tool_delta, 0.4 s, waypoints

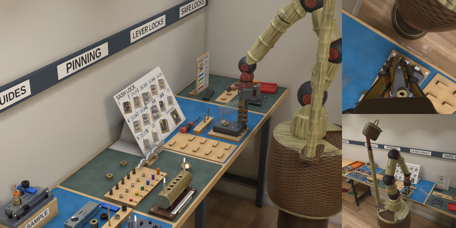R 343 1072 2180, -1 100 0, 11 0 -99, 17. Base. Camera 1137, 0 43 90, 100 0 0

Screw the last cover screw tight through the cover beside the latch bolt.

R500500483499500497501 B500500500
